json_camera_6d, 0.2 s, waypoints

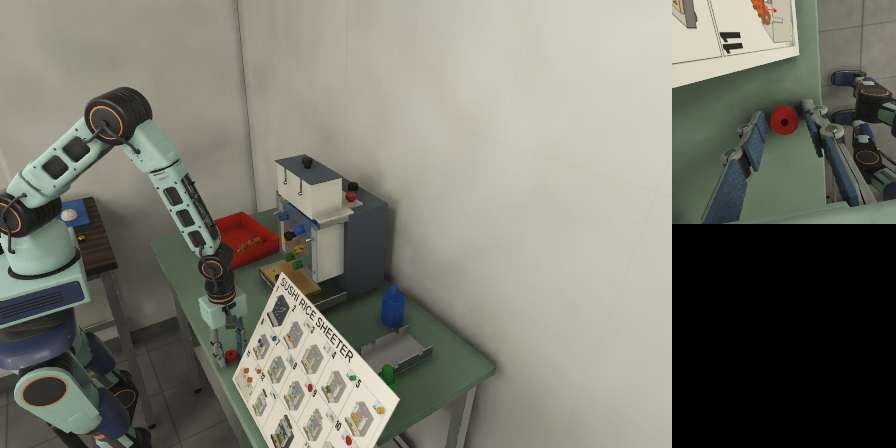R -266 327 1108, 0 88 48, -76 31 -57, 43. Base. Camera 841, 0 -88 -48
{"arm": {"position": [-0.266, 0.327, 1.108], "rotation": [0.647, 0.368, -0.668, -0.762, 0.313, -0.567], "gripper": 0.043}, "base": [0.000, 0.000, 0.000]}

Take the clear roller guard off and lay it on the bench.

{"arm": {"position": [-0.266, 0.327, 1.108], "rotation": [0.648, 0.367, -0.668, -0.762, 0.313, -0.567], "gripper": 0.046}, "base": [0.000, 0.000, 0.000]}
